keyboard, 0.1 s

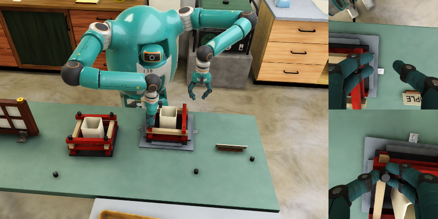R -52 826 866, -5 100 6, -9 -6 99, 7, tips 0 -12 144, 12 12 145, -12 12 146. L 182 796 1033, -1 100 0, 100 1 -7, 29, tips 0 24 145, 12 -23 147, -12 -23 147. Base. Camera 945, 1 65 76, 100 -1 0

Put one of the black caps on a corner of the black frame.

R> x7 thumb 0 -6 3 index 0 5 2 middle 0 4 2
